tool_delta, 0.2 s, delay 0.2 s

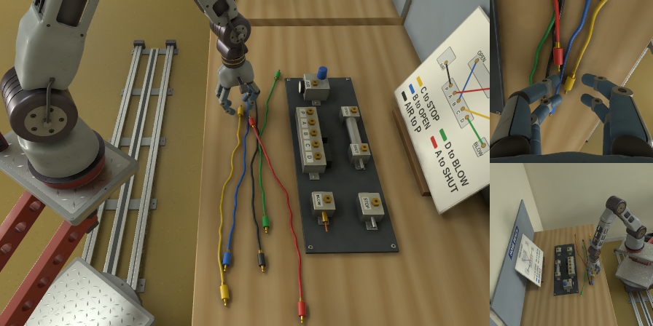R -16 783 838, 7 100 3, -94 7 -32, 33, tips 18 -25 147, 18 24 147, -18 23 147, -18 -24 147. Base. Camera 828, 0 78 62, 100 0 0

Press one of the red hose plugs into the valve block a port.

R500500497500500500497t500502499i500500500m500500500r500501500 B500500500
